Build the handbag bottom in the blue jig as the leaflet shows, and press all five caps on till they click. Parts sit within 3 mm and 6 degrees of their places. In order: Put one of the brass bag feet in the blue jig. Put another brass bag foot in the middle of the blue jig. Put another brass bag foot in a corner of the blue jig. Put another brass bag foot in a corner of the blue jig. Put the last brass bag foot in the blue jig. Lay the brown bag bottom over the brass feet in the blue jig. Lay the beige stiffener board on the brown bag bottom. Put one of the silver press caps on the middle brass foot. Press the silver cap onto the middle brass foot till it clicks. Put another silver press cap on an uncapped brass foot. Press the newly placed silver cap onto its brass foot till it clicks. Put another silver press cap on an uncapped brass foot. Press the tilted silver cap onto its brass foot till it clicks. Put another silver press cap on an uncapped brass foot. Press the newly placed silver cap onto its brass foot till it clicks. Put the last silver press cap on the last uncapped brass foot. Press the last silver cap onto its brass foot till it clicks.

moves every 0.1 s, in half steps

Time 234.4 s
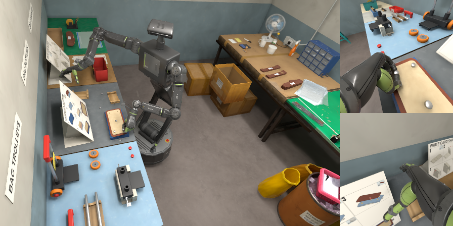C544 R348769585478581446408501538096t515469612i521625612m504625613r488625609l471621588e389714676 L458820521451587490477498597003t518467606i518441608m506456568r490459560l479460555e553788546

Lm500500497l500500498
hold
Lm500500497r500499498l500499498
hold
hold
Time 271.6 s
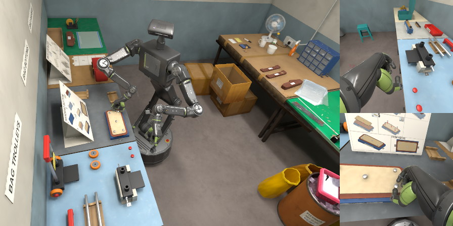C544 R442821566500589454400500500011t518529607i518565608m506543574r490540563l478539557e407745615 L506787475452582468443498582013t518473606i517433607m506457574r490460566l479461560e587763535

R500492503r500500502
R499488501r500500502
R499488501l500500501
R500488503
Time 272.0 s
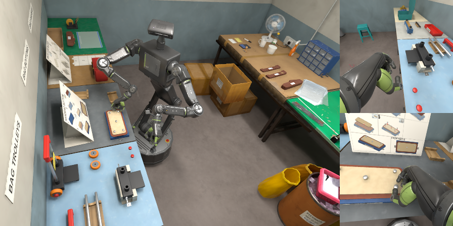C544 R441819566500589454400500500010t518529607i518565608m506543574r490540566l479539559e407744615 L506787475452582468443498582013t518473606i517433607m506457574r490460566l479461560e587763535

hold
hold
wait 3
R499496501t500505500i500495500
R496496501
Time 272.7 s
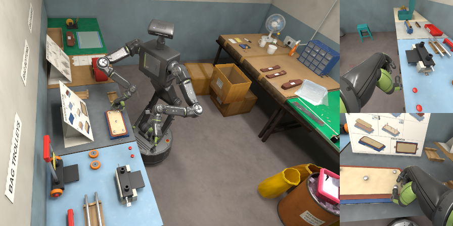C544 R441818566500589454400500500009t518530607i518565608m506543574r490540566l479539559e407744615 L506787475452582468443498582013t518473606i517433607m506457574r490460566l479461560e587763535

Ri500495500
R496498501i501495500
Ri501495500
Rt500497500i501495500
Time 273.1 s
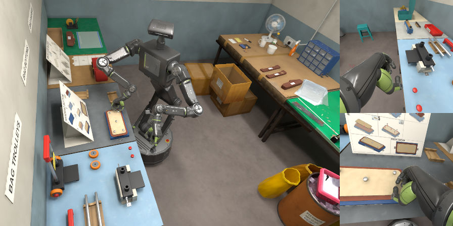C544 R441818565500589454400500500002t518534607i519558608m506543574r490540566l479539559e406743615 L506787475452582468443498582013t518473606i517433607m506457574r490460566l479461560e587763535

Rt500496500i500495500
Ri500495500
R500502503t500501499i500499499
R500504503t500505498i500498498m500500499r500500499l500500499
